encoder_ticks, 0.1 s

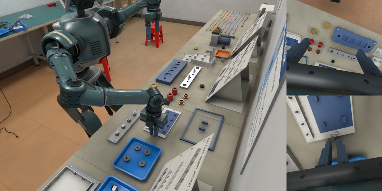R joints 86 44 -103 86 -91 74 -40, 509 -249 26, -1 0 -100, 99 -13 -1, 12. L joints 119 48 -85 117 120 -104 74, 344 172 321, 0 0 -100, 0 100 0, 110. Torso joints 365. Base. Camera 740 -846 725, -33 73 -60, 92 40 -3
3026,2548,873,3027,1009,2890,1596,12,3398,2589,1079,3375,3409,869,2885,110,365,0,0,2048

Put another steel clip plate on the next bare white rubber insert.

3022,2548,872,3027,1007,2886,1592,12,3398,2589,1079,3374,3409,869,2885,110,365,0,0,2048
